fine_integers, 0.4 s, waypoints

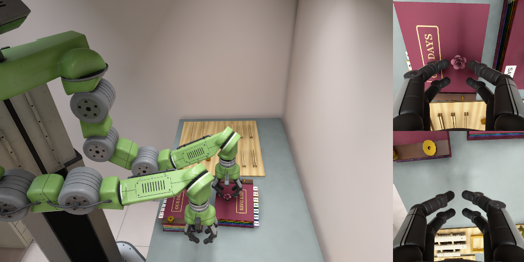R 454 266 110, 0 0 -100, 80 60 0, 12, tips 18 -14 146, 18 14 147, -18 14 146, -18 -14 146. L 373 491 74, 0 -1 -100, -80 -60 0, 32, tips 18 24 147, 18 -24 147, -18 -23 146, -18 23 147. Base. Camera 864 -87 904, -61 55 -57, 70 71 -7
45424,26581,11004,-14034,-28082,65,1166,1833,-1381,14624,1842,1385,14669,-1842,1394,14649,-1842,-1392,14639,37257,49107,7398,28037,-14044,46,3152,1835,2372,14655,1842,-2380,14658,-1842,-2295,14630,-1842,2316,14652,0,0,0

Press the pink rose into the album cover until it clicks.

45419,26583,11022,-14037,-28082,43,1209,1833,-1377,14628,1842,1447,14610,-1842,1420,14621,-1842,-1395,14631,37233,49098,8380,28095,-14077,43,3144,1835,2367,14659,1842,-2368,14664,-1842,-2308,14624,-1842,2328,14646,0,-3,-1
